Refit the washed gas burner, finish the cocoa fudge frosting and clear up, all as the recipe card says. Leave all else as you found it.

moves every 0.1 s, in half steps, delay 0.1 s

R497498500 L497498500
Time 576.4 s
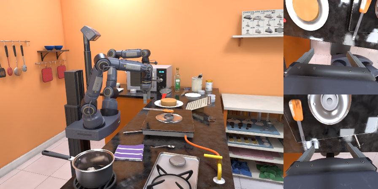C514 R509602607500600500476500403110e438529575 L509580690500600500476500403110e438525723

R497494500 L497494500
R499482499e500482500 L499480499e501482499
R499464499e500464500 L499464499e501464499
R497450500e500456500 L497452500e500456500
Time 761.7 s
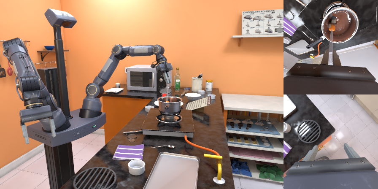C514 R398594443525591466420500440088e341505519 L546565586528590467576500565012e459516643

L571498505
L557498538
L527498568
L496498582
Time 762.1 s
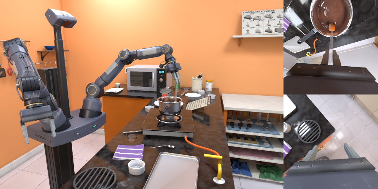C514 R398594443525591466420500440088e341505519 L560565588528590467576501565012e471524637

L464498578
L442498567
L426498543
L419498521
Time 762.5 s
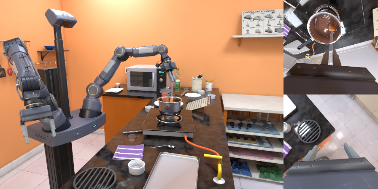C514 R398594443525591466420500440088e341505519 L552565604529590467575500566012e463519646

L428498484
L449498449e476486500
L482498427
L513498423
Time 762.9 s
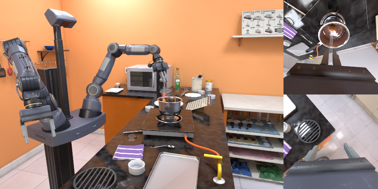C514 R398594443525591466420500440088e341505519 L540565598529590467575500566012e451512649

L547498442
L561498474
L544498523
L510498555
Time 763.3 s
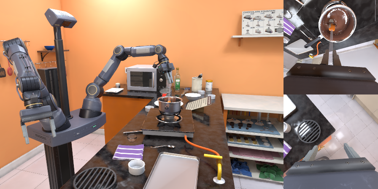C514 R398594443525591466420500440088e341505519 L549565588528590467576501565012e462518643

L469498553
L442498523
L458498475
L491498441
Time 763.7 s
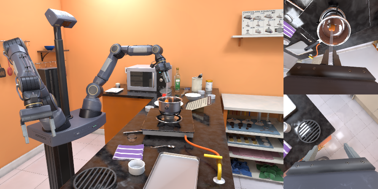C514 R398594443525591466420500440088e341505519 L543565596529590467575500566012e455514647

L532500432e554528468
L560500449e570542461
L574498478e570548461
L577498505
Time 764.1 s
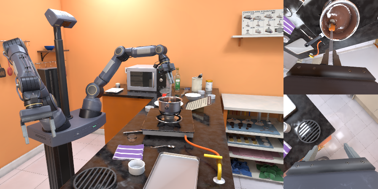C514 R398594443525591466420500440088e341505519 L551565584527590467576501565012e464519641

L552498544
L519498571
L487498586
L461498578
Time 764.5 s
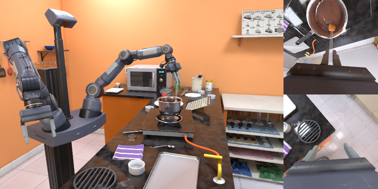C514 R398594443525591466420500440088e341505519 L560565594529590467575500566012e471525640

L439498561
L426498540
L420498511
L427498480
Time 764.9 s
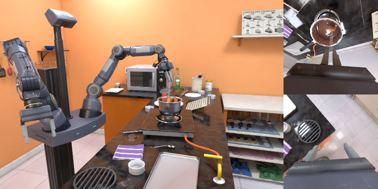C514 R398594443525591466420500440088e341505519 L547565605529590467575500566012e458517649

L455498446
L488498424
L522500420e553522475
L545498430e566532468
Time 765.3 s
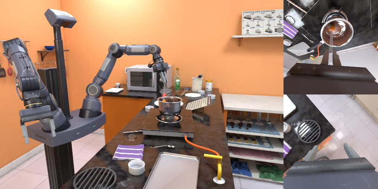C514 R398594443525591466420500440088e341505519 L541565593528590467576500566012e453513648

L564498450e572542460
L575498468e573548455
L571498505
L554498538
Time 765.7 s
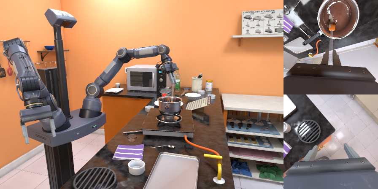C514 R398594443525591466420500440088e341505519 L555565583527590467576501565012e468522640

L514498564
L473498565
L442498534
L437498492
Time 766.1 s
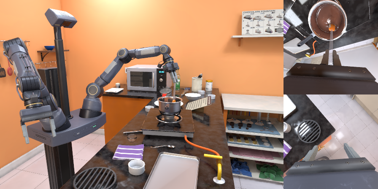C514 R398594443525591466420500440088e341505519 L556565595529590467575500566012e468523643

L468498455
L508498437
L547500454
L565498488
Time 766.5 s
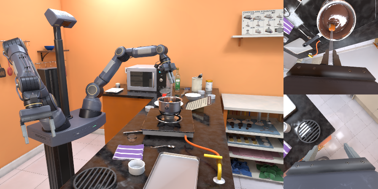C514 R398594443525591466420500440088e341505519 L552565585528590467576500565012e465520642

L544498537
L515498573e499506534
L483498587e469484555
L457498577e449470553
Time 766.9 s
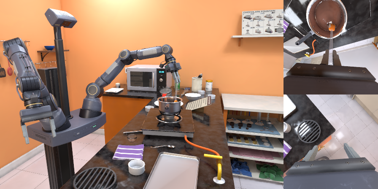C514 R398594443525591466420500440088e341505519 L560565595529590467575500566012e472525641

L436496556e433460544
L423498538e425456535
L420498505
L431498478
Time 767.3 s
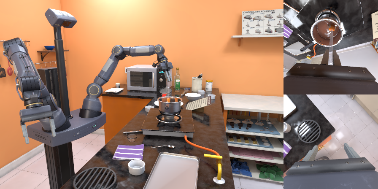C514 R398594443525591466420500440088e341505519 L546565605529590467575500566012e458517651

L458498478501500501500
L484500491
L497500500
hold
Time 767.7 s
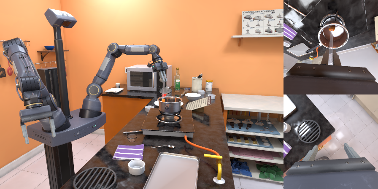C514 R398594443525591466420500440088e341505519 L539566601529590467575500566012e450513651

hold
hold
hold
hold
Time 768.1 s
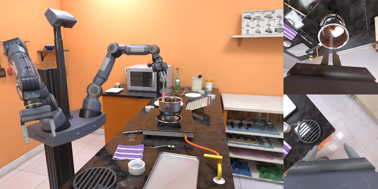C514 R398594443525591466420500440088e341505519 L539565602529590467575500566012e450513651

hold
hold
hold
hold
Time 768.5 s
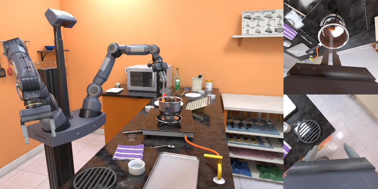C514 R398594443525591466420500440088e341505519 L539565602529590467575500566012e450513651

hold
hold
hold
hold
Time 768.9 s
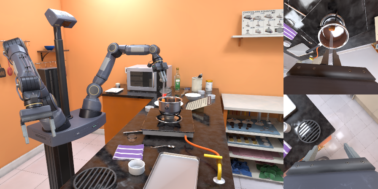C514 R398594443525591466420500440088e341505519 L539565602529590467575500566012e450513651

hold
L503498500496500496500
L510498498490500491500
L518498495482500484500
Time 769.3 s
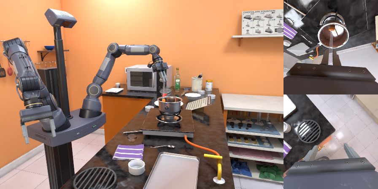C514 R398594443525591466420500440088e341505519 L540565601530589466575500566012e450513651

L522500493475500480500
L513504501472500477500
L499508513472500474500
L485514522472500474500
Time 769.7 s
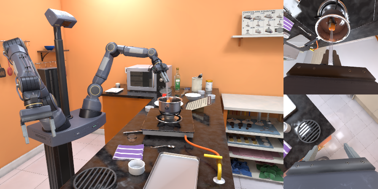C514 R398594443525591466420500440088e341505519 L543566601542576451576500566012e446512654

L476520529472500477500
L470524533472500477500
L469526534473500476500
L472532531475500477500
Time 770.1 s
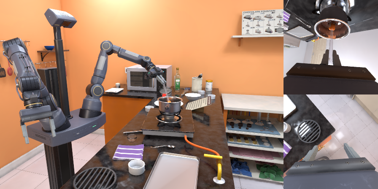C514 R398594443525591466420500440088e341505519 L538570607554556437575501566012e436508655

L474538528475500477500
L476542527475500477500
L479540524478502480500
L484532518484502485500e522526541
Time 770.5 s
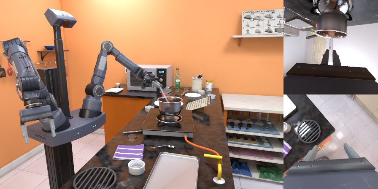C514 R398594443525591466420500440088e341505519 L533577614563532429575500566012e435509657

L489522512490502491500e516522533
L493510505496500496500
hold
hold
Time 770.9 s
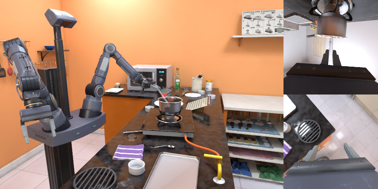C514 R398594443525591466420500440088e341505519 L531581616565521427575500566012e438513664

L501500499501502501500
hold
hold
hold
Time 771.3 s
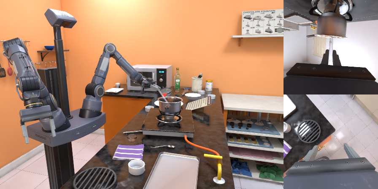C514 R398594443525591466420500440088e341505519 L531581616564521427575500566012e438513664

hold
hold
hold
R500500500500500500460 L500500497501500501524
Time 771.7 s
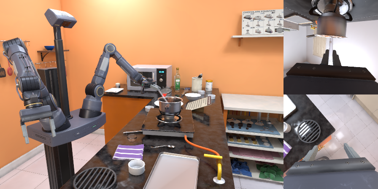C514 R398594443525591466420500440088e341505519 L531581616564521427575500566012e438513664

R500500500500500500460
R500500500500500500460
hold
R497498500500500500460
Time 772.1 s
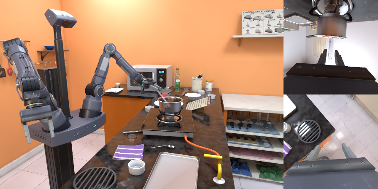C514 R398594443525591466420500440068e341505519 L531582616565522427575500566033e438513664

R497498500500500500460 L497496500
R497498500500500500460
R499500501500500500460
R499500501500500500460
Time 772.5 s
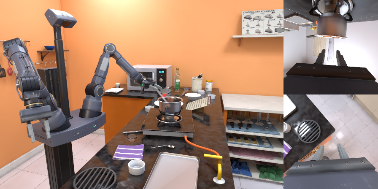C514 R398594443525591466420499440038e341505519 L531581616564522427575500566036e438513664

R499500501500500500469
R497498500
hold
hold
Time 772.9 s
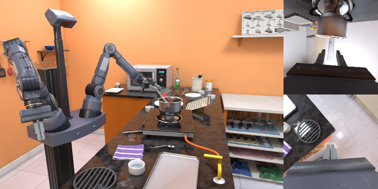C514 R398594443525591466420499440000e341505519 L531581616564522427575500566036e438513664

hold
R500500500 L497498503
R510504492497502497500 L489496512
R522510482493506496500 L477492525
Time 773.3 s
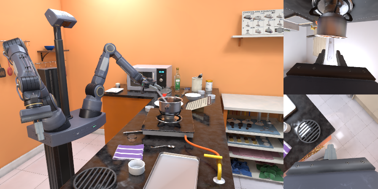C514 R398594443525591466420499440000e341505519 L531581616564522427575500566036e438513664

R539522463486514495500 L461482540501502501500
R558530448480520492500 L451474551
R572536438477524490500 L457454545
R576538437475526488500 L472436531
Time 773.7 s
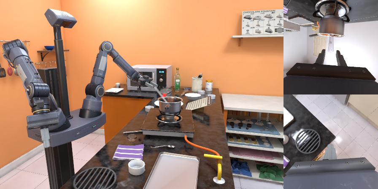C514 R408599434524585453414497450000e346507511 L523577625564523427575500566036e433508658

R578538435475526488500 L487436515
R576536437474524490500 L494452503
R576534437473524489500 L497472500
R576532437473524489500e604548457 L499488501
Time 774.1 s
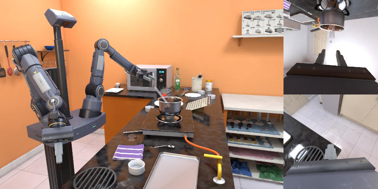C514 R424608420520573435406496467000e364513498 L520565628564524427576500565036e427504647

R571532440474524490500
R568530443477524490500
R554524455481518491500
R534516469486512495500
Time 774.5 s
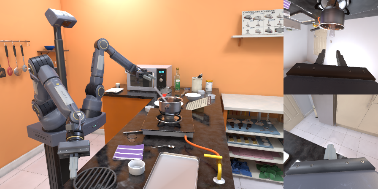C514 R440615407512560421401499484000e385524490 L521565628564523426576500565036e426503647

R513504485491506498500
hold
hold
R497500500
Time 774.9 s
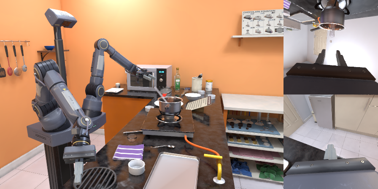C514 R443616405510556418401500488000e391530488 L520565628564523426576500565036e426503647

hold
B500498505
B501495515
B502491527
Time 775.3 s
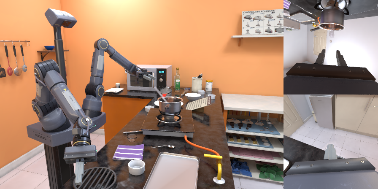C514 R445616405511556418401500487000e392530487 L520565629564523427575500566036e426503647

B502487538
B503484549
B504481558
B504478565
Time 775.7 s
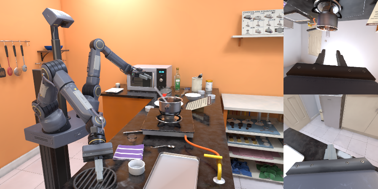C514 R465616410521556420403500475000e401530485 L512565641573523435566500575036e418503647

B505476572
L496498499 B505475576
B506474580
B505474579
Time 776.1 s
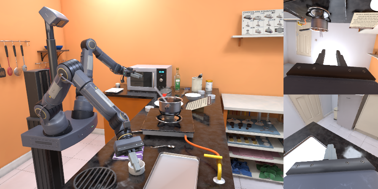C514 R499616424538556426411500454000e419530484 L495565660585523453549500587036e402503646

B505475578
B505475576
B505476573
B505478566
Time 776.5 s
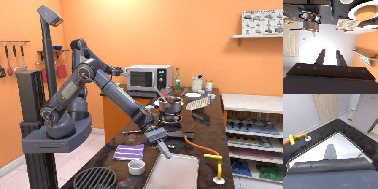C514 R530616447554556437424500435000e439530487 L473565676594523473527500596036e386503641

B504481556
B503484548
B502488538
B501491527
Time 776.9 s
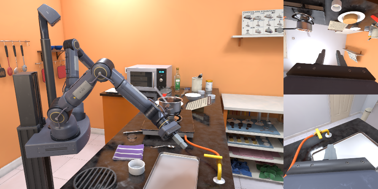C514 R549616466563556446435500424000e454530492 L456565683597523489512500599036e374503634

B501495515
hold
hold
hold
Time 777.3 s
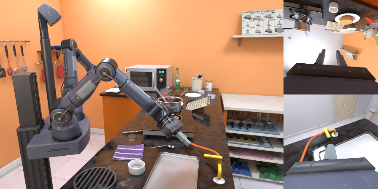C514 R553616472565556449438500421000e458530494 L451565685597523493508500600036e371503632

hold
hold
R510498498
R524498495
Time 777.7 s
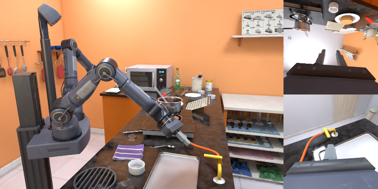C514 R553616472565556449438500421000e458530494 L451565685597523492508500600036e371503632

R546498491
R565498488
R574498486
R572498487
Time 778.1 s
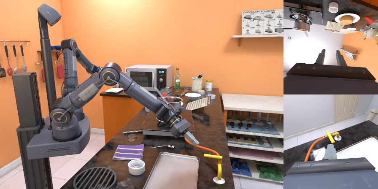C514 R565616470565556448438500422000e463535495 L451565685597523492508500600036e371503632

R553496489
R534498493
R514496496
R503498500
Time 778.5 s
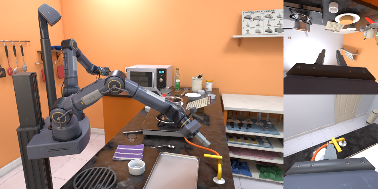C514 R575616468565556449438500422000e468545494 L451565685597523492508500600036e371503632

hold
hold
hold
hold
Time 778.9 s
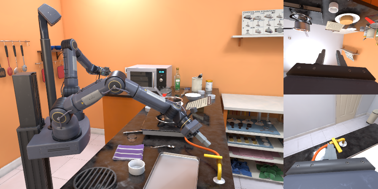C514 R576616468565556449438500422000e469545494 L451565685597523492508500600036e371503632

hold
R497498500
hold
hold
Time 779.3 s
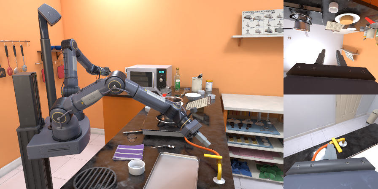C514 R576616468565556449438500421000e469545494 L451565685597523492508500600036e371503632

hold
R492502503
R486510506
R486532504
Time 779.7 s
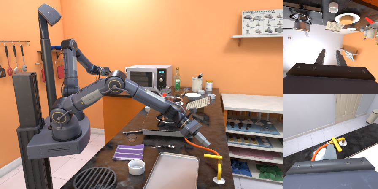C514 R575617469565556449438500421000e469545494 L451565685597523492508500600036e371503632

R490552496
R492550485
R490532472
R487514461
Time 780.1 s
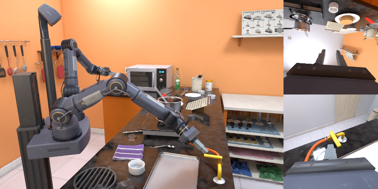C514 R573626467565556448438500422000e470548496 L451565685597523492508500600036e371503632

R486504455
R490502442
R496502427
R507502412
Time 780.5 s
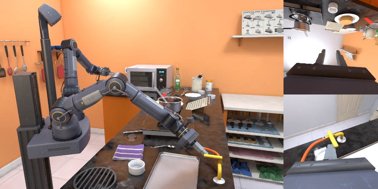C514 R572627465567556452441502419000e470548493 L450565687597523493507500600036e371503632

R519502399
R531500401
R537500417
R538496437
